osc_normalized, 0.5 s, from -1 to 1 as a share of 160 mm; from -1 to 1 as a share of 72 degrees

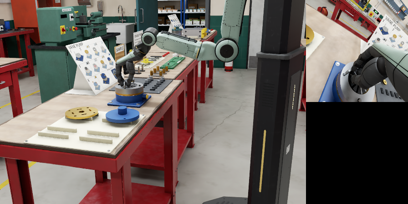R 549 194 99, 6 0 -100, 99 12 6, 9, tips 19 40 148, 30 68 150, 8 69 150, -13 51 68. Base. Camera -507 1352 490, 58 -76 -30, -80 -60 -2

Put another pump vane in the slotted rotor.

[0.029, -0.179, 0.240, -0.002, 0.004, -0.086, 0.54, 0.001, -0.014, 0.006, 0.000, 0.030, 0.000, 0.000, 0.028, 0.000, 0.000, -0.012, 0.052, 0.000, 0.000, 0.000]
